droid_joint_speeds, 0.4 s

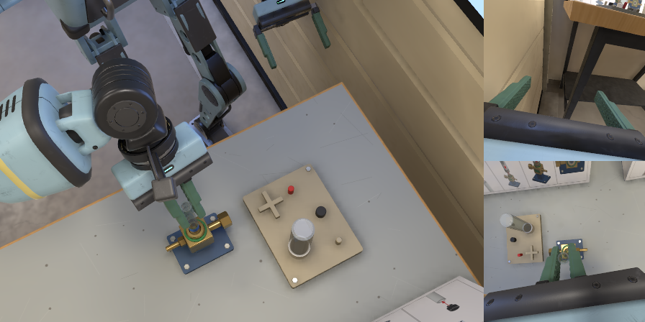R joints 103 50 -70 125 -115 96 72, 492 -211 1023, 45 -1 -89, -4 -100 0, 15. L joints -32 4 -3 120 -50 12 -136, 256 198 738, 92 -25 -29, -27 -96 -4, 110. Torso joints 436. Camera 742 -283 1789, -32 21 -92, 61 79 -3

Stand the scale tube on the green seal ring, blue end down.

[-0.04, 0.01, -0.02, 0.00, -0.05, -0.03, 0.00, 1.00, 0.00, 0.00, 0.00, 0.00, 0.00, 0.00, 0.00, 0.00, 0.000]
